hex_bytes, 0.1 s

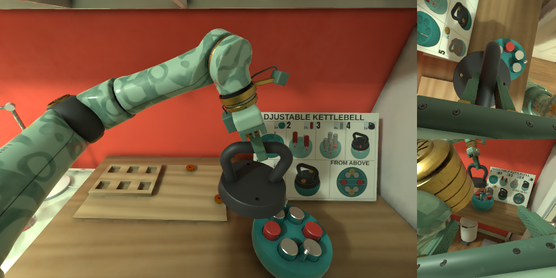R 322 218 -219, -23 19 95, 89 -35 28, 110. L 115 228 325, 42 91 0, -2 0 -100, 27. Base. Head 22 31. Camera 500, 0 52 85, 100 0 0

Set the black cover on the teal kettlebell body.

80080080080080080000084D84B823800800800FFF800800800800800
